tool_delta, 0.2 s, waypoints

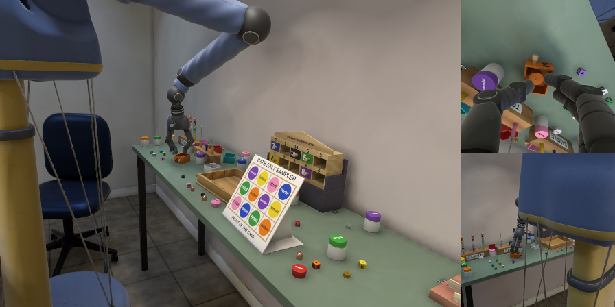R -220 377 1465, 6 98 21, -96 0 26, 24, tips 0 -18 177, 15 18 178, -15 38 178. Base. Camera 442, 1 26 97, 100 -4 0

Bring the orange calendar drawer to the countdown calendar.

R503500499502494512495t500500500i500500500m500488500 B500500500
